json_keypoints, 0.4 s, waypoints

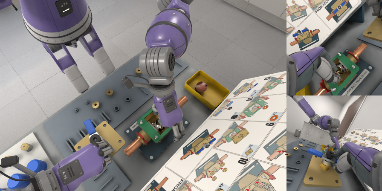R 519 -184 143, -7 46 -89, 25 87 43, 0, tips 16 45 121, 24 52 124, 5 41 118, -11 43 56. L 543 3 80, -17 4 -98, -96 23 17, 52, tips 15 -19 124, 17 -48 125, 4 -124 122, -14 -121 116. Base. Camera 655 -160 605, -37 30 -88, 66 75 -2
{"right": {"points": [526.9, -239.2, 249.2, 516.1, -192.9, 138.5, 521.0, -175.5, 147.1], "thumb": [15.9, 45.1, 120.9], "index": [23.6, 51.6, 123.8], "middle": [5.2, 41.3, 118.4], "ring": [-10.8, 43.1, 55.9]}, "left": {"points": [563.1, -1.6, 198.2, 508.7, 11.4, 86.2, 577.3, -4.7, 73.8], "thumb": [15.3, -19.3, 124.3], "index": [17.1, -48.3, 124.6], "middle": [3.9, -123.5, 122.2], "ring": [-14.3, -120.7, 116.5]}, "base": [0.0, 0.0, 0.000]}

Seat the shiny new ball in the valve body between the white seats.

{"right": {"points": [527.1, -239.4, 252.1, 515.6, -193.2, 141.5, 520.6, -175.9, 150.1], "thumb": [17.0, 72.0, 106.9], "index": [18.0, 30.6, 112.0], "middle": [4.2, 33.2, 111.7], "ring": [-10.8, 43.7, 56.5]}, "left": {"points": [561.7, -0.8, 190.9, 507.7, 12.3, 78.7, 576.1, -4.0, 66.6], "thumb": [15.3, -19.4, 124.3], "index": [17.1, -47.5, 124.2], "middle": [4.0, -123.5, 122.2], "ring": [-14.4, -120.6, 116.5]}, "base": [0.1, 0.0, 0.000]}
